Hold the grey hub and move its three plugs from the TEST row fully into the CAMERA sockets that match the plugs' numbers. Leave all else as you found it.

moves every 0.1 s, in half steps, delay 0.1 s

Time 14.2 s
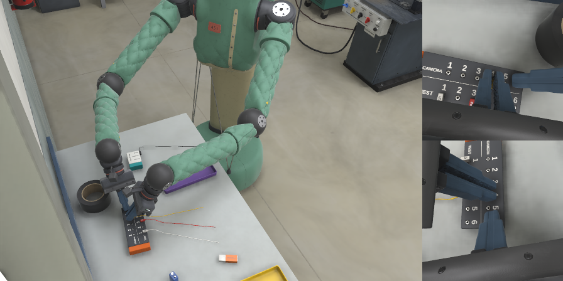C545 R434791455527580446411499454000e397770608 L437790447447583484471500596006e550767549

L504494502501500498500
hold
R502510501
R504500502 L504490502
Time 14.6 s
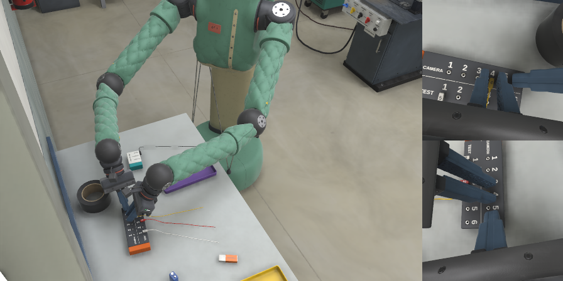C545 R434791455527580447411500454000e397770608 L437790447447584484471500596014e550766549

R506490501 L504482502
R516486499500502500500 L506474501
R526482497494506499500 L513470502501500498500
R525486495487516495500 L525474499
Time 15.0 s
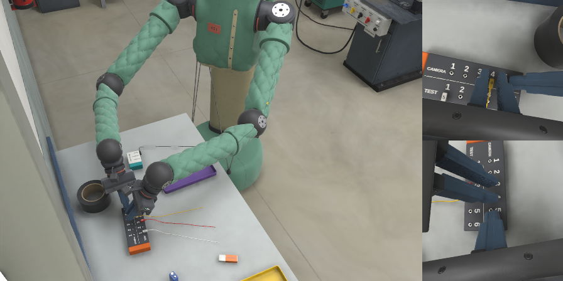C545 R436791455527580447411500455000e397769607 L437787446447584484471500596014e550765548

R521490495481522493500 L531484496500500496500
R517492493477526493500 L537496494
R515496492477526493500 L534500495502500496500
R516504495483520494500 L530512495
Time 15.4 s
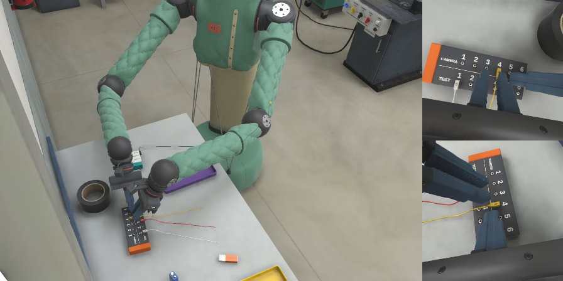C545 R440788453520570432404499471000e397775611 L444784445450585485471500596014e554764547

R515514497489512495500 L520518497501500498500
R510520498 L512520499501500498500
R506526501497502501500 L504514502
R503530504 L501510503
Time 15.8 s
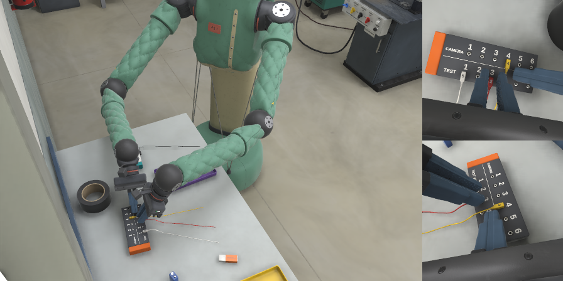C545 R442791452517565426402500479000e398780613 L447788444451586485471500596014e556765547

R501536503 L502508501
R498538499504500500500 L501506498
hold
hold
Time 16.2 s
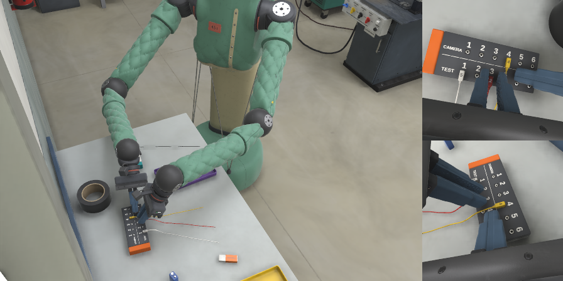C545 R443791453516562423402500479000e398782614 L447790445451586485471500596014e556765547

hold
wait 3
L502496501500500500486
hold
hold
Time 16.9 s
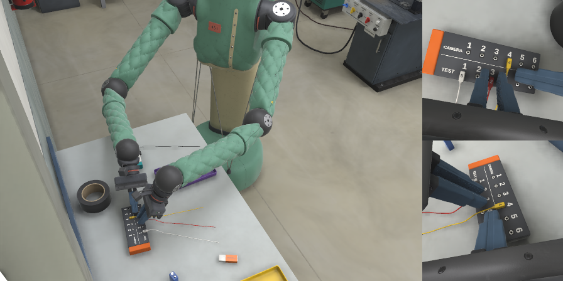C545 R442791452517562423402500479000e399782614 L447790444451586485471500596014e555765547

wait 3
L501496503
L501490503
L502484501
L502476501
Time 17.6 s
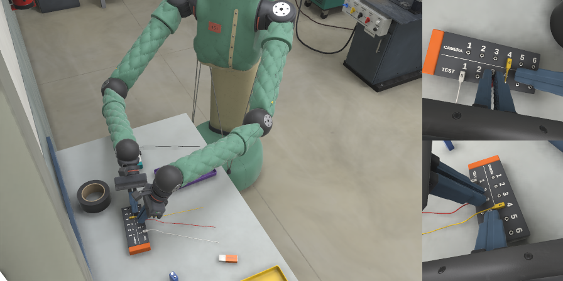C545 R442791452517562423402500479000e398782614 L447790444452586485470500596006e555765547

L500470500
L496468496
L488480485
L478488473
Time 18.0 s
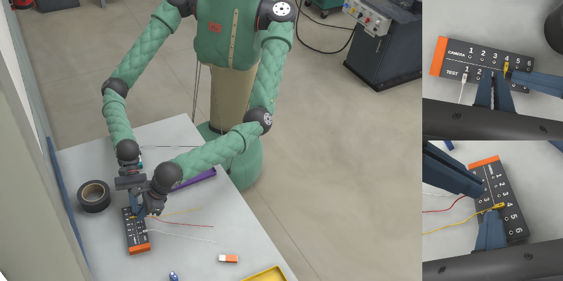C545 R442791452516562423402500479000e398782614 L446784443451586485471500596006e555762546

L477498470
L479504476
L488508483
L496508494
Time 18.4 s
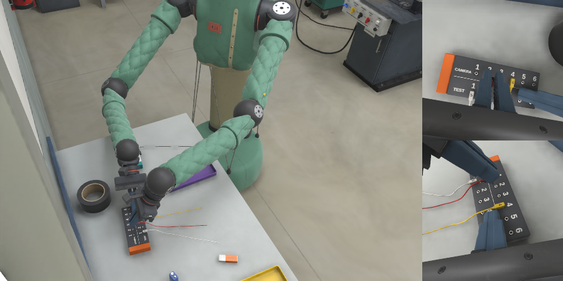C545 R442791452517562423402500479000e399782614 L441785437451586486471499596006e545752546

L501508498
R502538501
hold
hold
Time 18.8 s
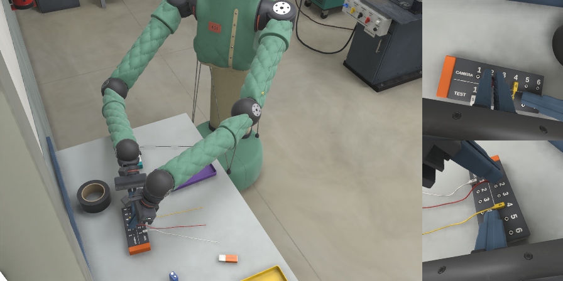C545 R442791452516562423402500479000e399782614 L440786436451586485471500596006e542751546

hold
hold
hold
R499538502 L504498502
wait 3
R502538501
hold
L503500504
hold
hold
